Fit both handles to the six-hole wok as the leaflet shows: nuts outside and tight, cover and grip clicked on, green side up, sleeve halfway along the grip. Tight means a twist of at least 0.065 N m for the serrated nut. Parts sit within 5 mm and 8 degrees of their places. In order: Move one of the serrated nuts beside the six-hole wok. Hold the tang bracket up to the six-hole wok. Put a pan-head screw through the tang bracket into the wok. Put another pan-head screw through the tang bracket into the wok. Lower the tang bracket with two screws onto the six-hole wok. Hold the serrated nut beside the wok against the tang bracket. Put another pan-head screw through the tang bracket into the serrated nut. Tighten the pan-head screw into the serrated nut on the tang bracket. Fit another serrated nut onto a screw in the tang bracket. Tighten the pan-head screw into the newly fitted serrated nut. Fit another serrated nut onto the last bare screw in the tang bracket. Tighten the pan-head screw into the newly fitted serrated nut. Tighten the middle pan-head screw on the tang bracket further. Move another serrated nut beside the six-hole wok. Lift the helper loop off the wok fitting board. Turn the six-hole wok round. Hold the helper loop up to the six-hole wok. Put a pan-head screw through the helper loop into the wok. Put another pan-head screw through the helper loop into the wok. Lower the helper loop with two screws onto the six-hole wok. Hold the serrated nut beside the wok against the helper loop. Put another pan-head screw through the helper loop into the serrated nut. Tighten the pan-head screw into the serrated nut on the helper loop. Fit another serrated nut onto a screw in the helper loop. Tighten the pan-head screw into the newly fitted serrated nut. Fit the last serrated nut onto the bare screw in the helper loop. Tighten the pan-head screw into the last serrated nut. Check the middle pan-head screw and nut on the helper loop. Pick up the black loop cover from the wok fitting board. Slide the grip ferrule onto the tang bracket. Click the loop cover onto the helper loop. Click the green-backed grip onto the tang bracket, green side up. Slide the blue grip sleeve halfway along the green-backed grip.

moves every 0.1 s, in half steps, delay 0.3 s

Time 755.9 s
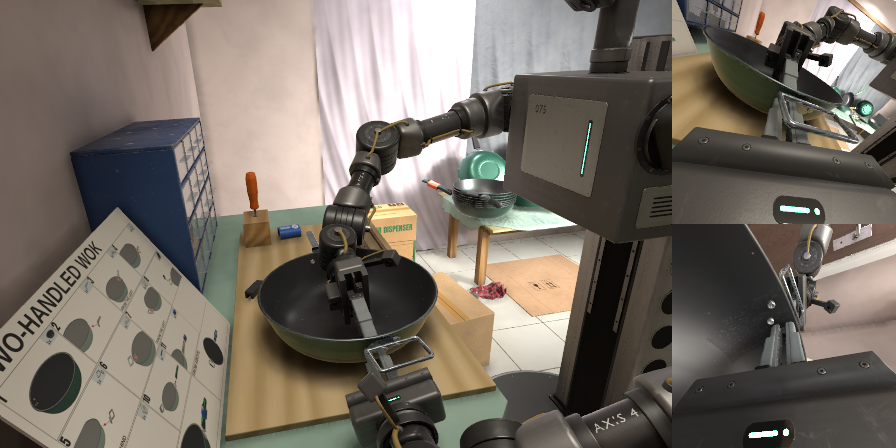C521 R509597379523528407491405469007e520548495 L509599377483499598596477517007e587564320

R500500500527534393500
R500500500525534392500
R500500500526532393500
R500500500526532393500
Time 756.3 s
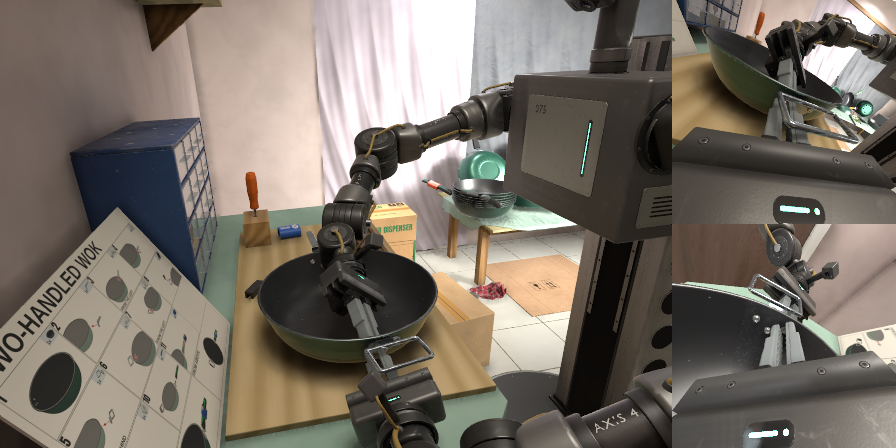C521 R509597379523529407429440464007e520552498 L509599377483499599596477517007e587564320

R502500499526532395500
R502500499527532393500
R502500499526530395500
R502500499526530395500
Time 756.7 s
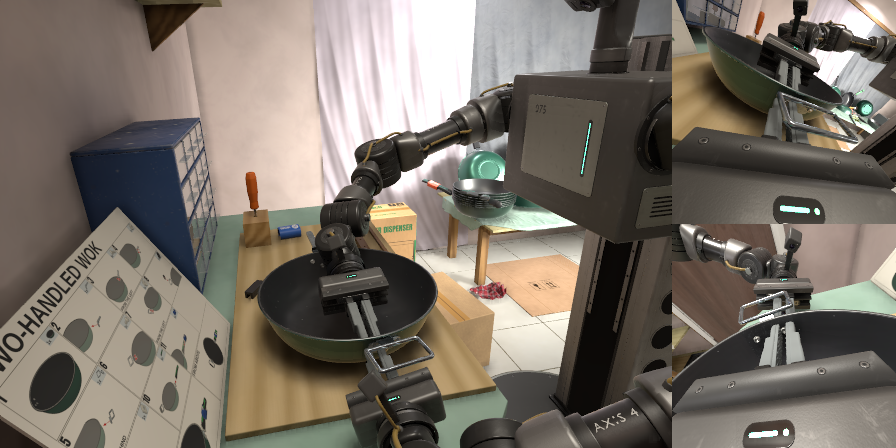C521 R509597379522528407403513481007e522559500 L509599377483499599596477516007e587563320

R502498499526532393500
R502498499526532393500
R502498499526532395500
R502498499520524416500
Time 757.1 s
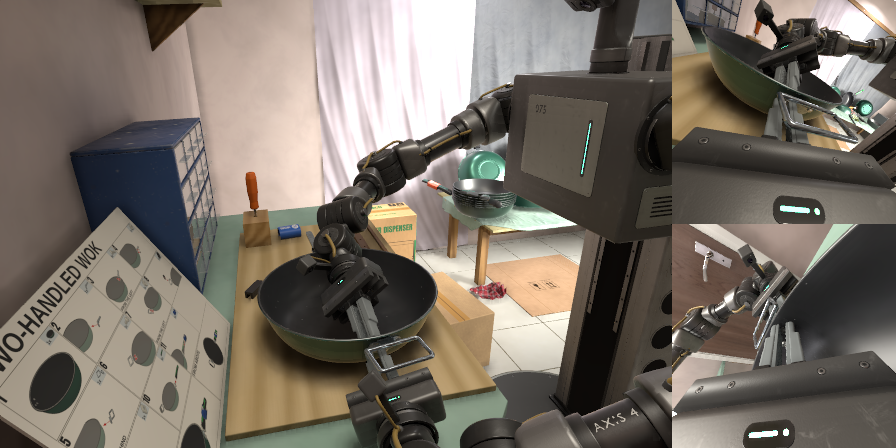C521 R509597379522528407437577508007e524565500 L510599377483499599596477516007e587563320

R502498499510512456500
hold
hold
hold
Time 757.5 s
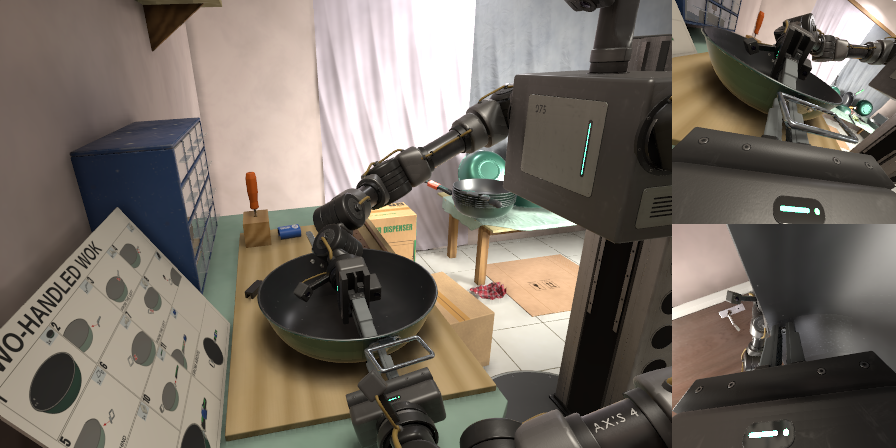C521 R509597379522529407504595530007e527570498 L510599377483499599596477516007e587563320

R502498499500500500510
R502498499500500500505
hold
hold
R498500501
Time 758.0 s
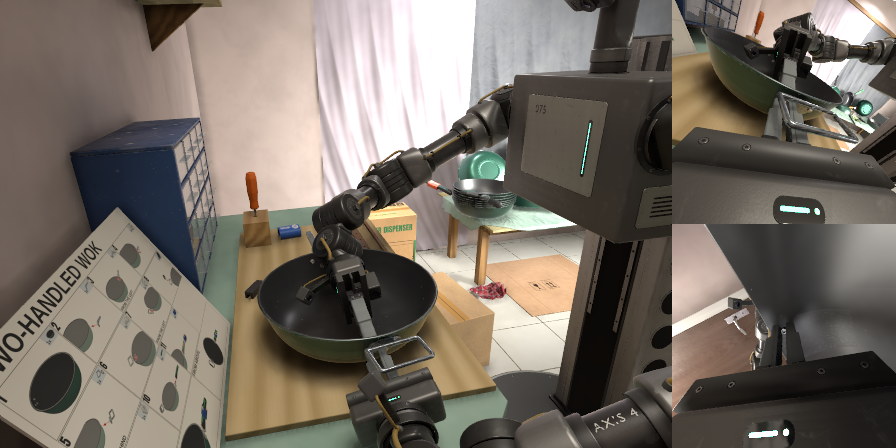C521 R509597379522529407511594532007e527570498 L510599377483499599596477516007e587563320

R496498506
R497498508493494523500
R498498505483482563500
R499500503477472592500
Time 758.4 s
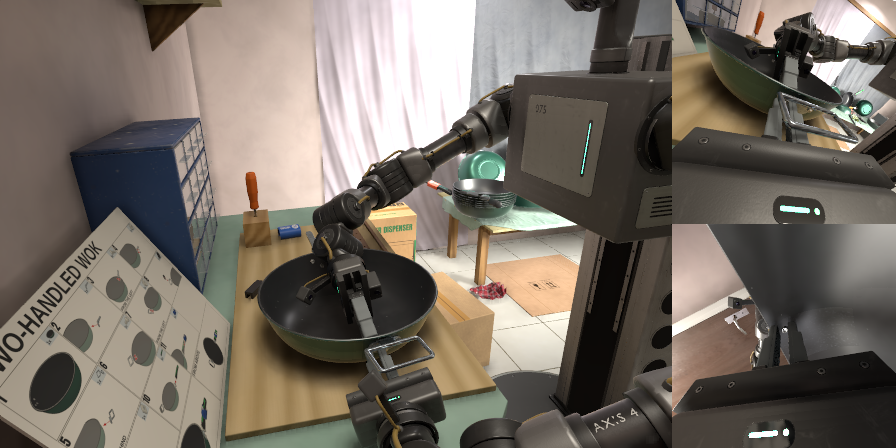C521 R509597379523529407511594532012e527570497 L510599377483499599596477516007e587563320

R500500500474468605500
R500500500474468605500
R500500500472466606500
R498500501474468605500
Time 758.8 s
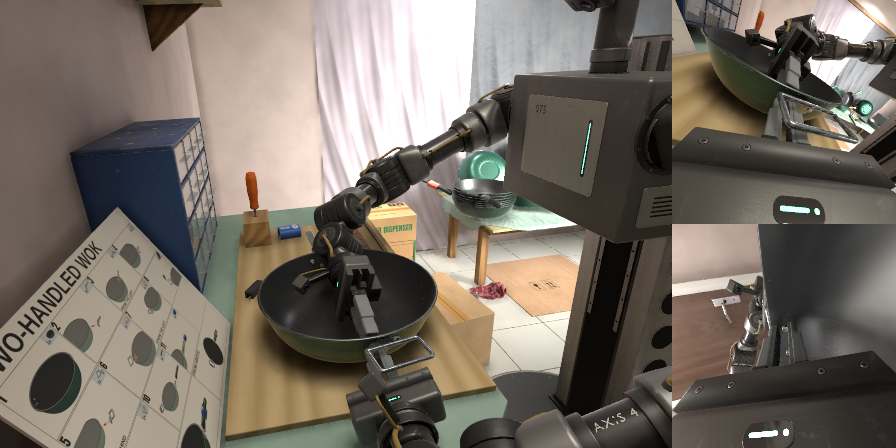C521 R509596380522528407482595524012e525568500 L510599377483499599596477516007e587563320

R498500501472468606500
R501500502473468607500
R501500502472468606500
R500498500472468606500
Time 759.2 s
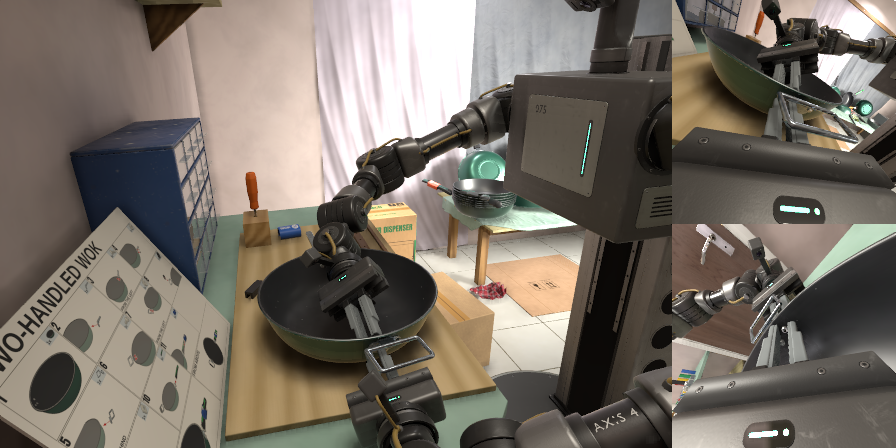C521 R508596380523528407414551495012e522562501 L510599377483499599596477516007e587563320

R500500500474468605500
R500500500474468605500
R500500500474468605500
R500500500472468606500
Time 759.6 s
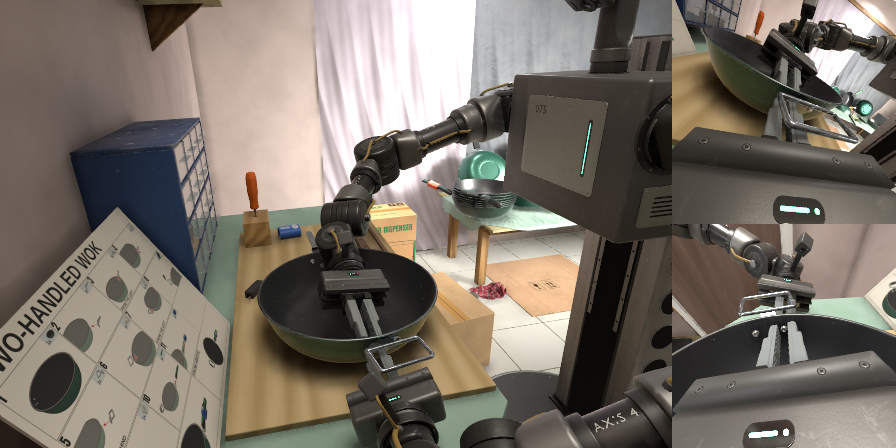C521 R508596380522528407408476471012e521556501 L510599377483499599596477516007e587563320

R500500500472468606500
R499502498480474584500
R502502495490486544500
R501502493
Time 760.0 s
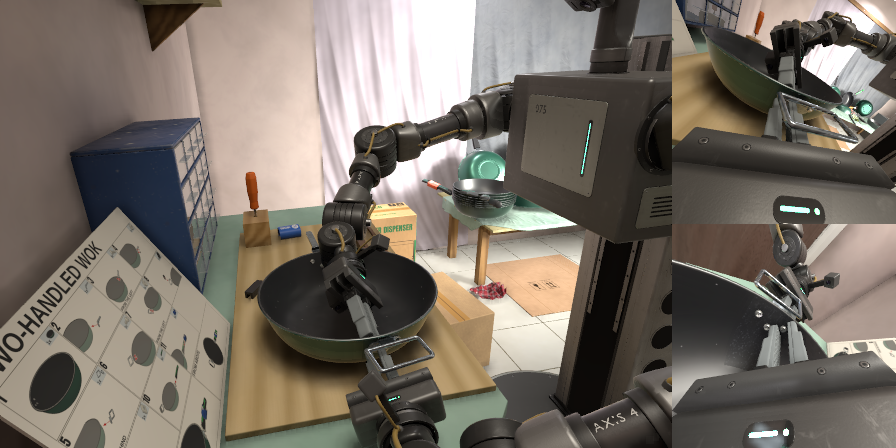C521 R509596380522528407458417465012e520550498 L510599377483499599596477516007e587563320

hold
R499500498
hold
R500500500500500500488
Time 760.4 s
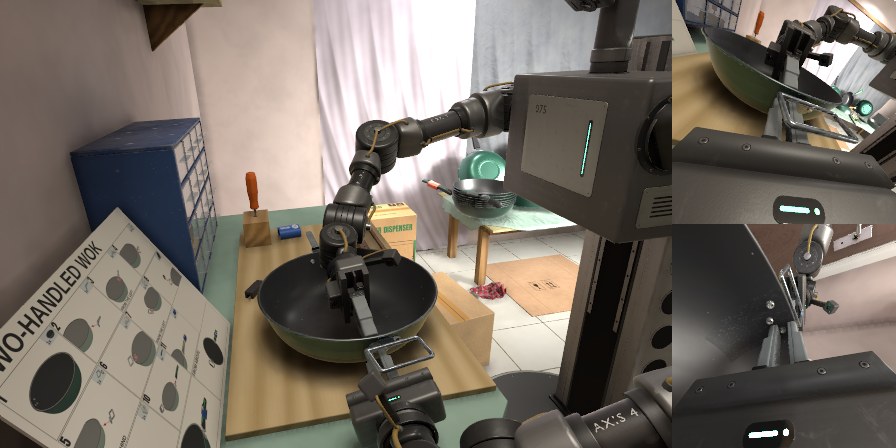C521 R509597379522528407497405470012e520547495 L509599377483499599596477516007e587563320

hold
hold
hold
R502498499505508478500
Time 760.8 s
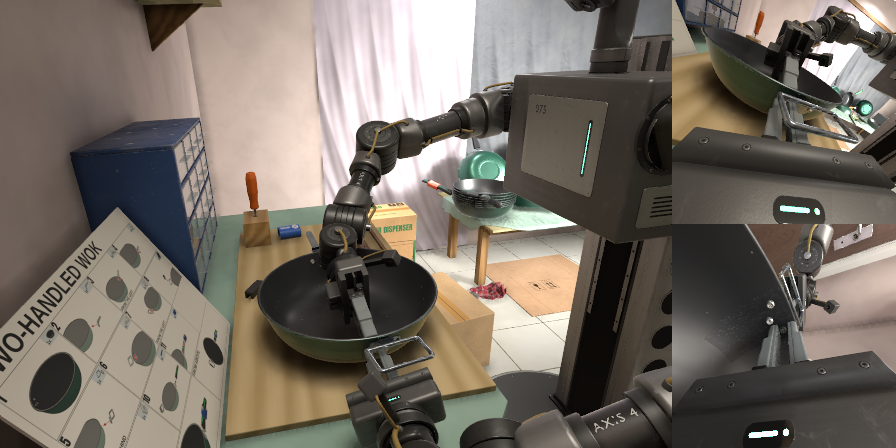C521 R509597379522528407496405470012e520547495 L509599377483499599596477516007e587563320

R502498499515520438500
R502498499523528406500
R502498499526532393500
R502498499526532393500
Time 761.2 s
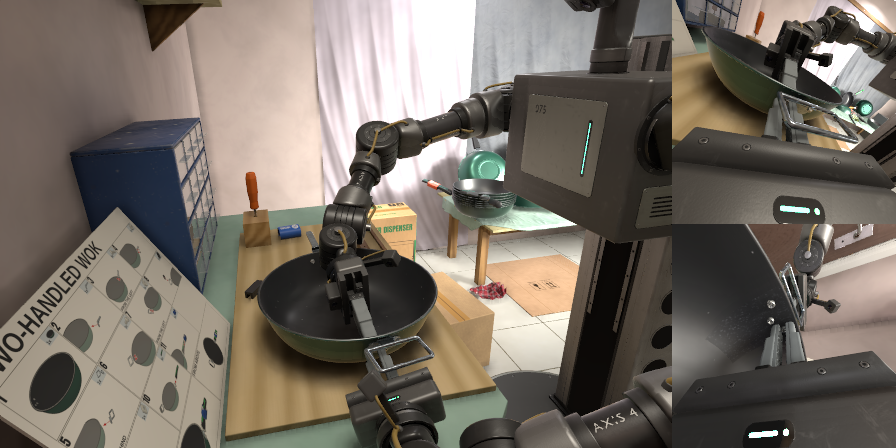C521 R509597379522529407492405469007e520548496 L509599377483499599596477516007e587563320

R502498499526532393500
R502498499526532393500
R500498500527532393500
R500498500527532393500
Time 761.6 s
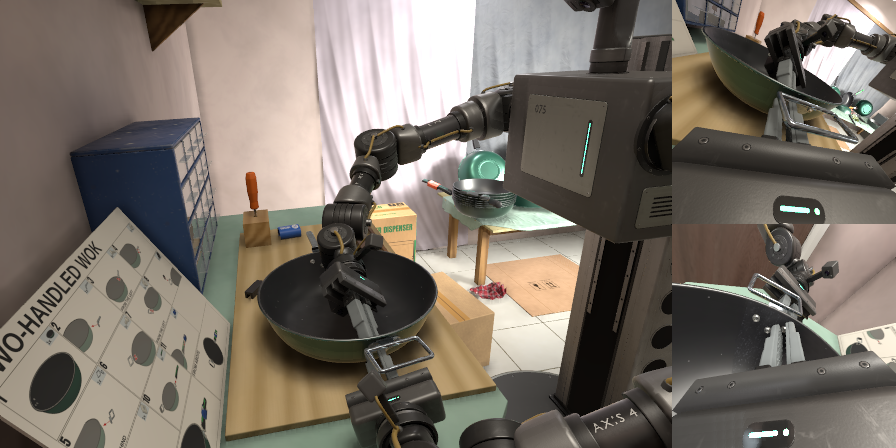C521 R509597379522529407428440464007e520553498 L509599377483499599596477516007e587563320

R500498500527534391500
R500498500526534393500
R500500500526532393500 L501500502
R502500499526532393500
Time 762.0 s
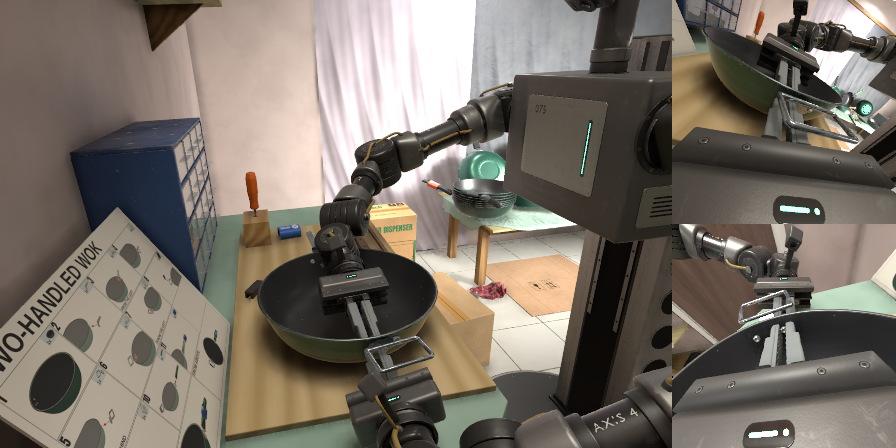C521 R509597379523529407403513480007e522559500 L509599377483499599596477516007e587563320

R502500499527532393500
R502500499528532394500
R502498499526532395500
R502498499520526416500
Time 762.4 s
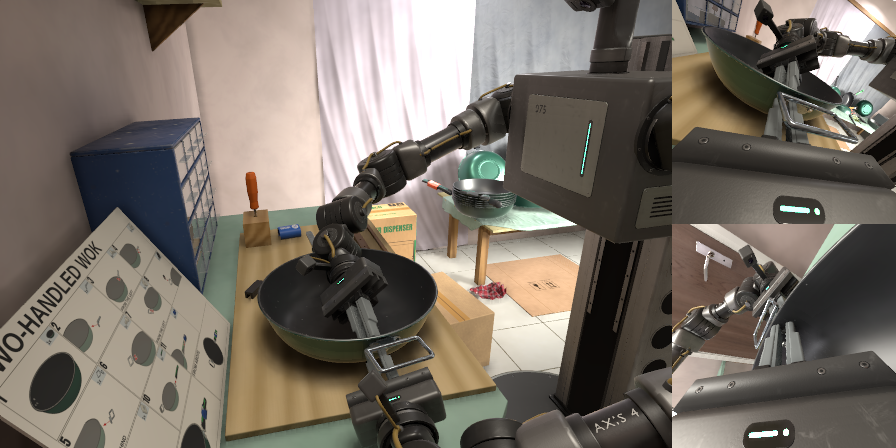C521 R508597379522528407437577508008e524565499 L510599377483499599596477516007e588563320

R502498499510512456500
hold
hold
L498498501496498511500
